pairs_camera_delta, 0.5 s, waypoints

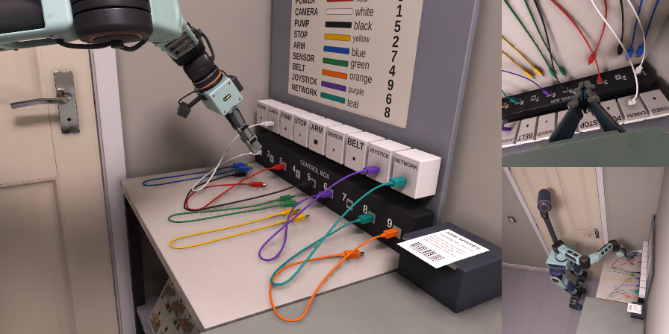R 5 -53 1006, 50 69 52, -45 -30 84, 0. Base. Camera 405, 1 -94 -33

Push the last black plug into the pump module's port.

position x=-86 y=-21 z=+73 rotation rx=+0.1 ry=-0.4 rz=+0.0 | base forward=+0 left=+0 turn_left=+0.0
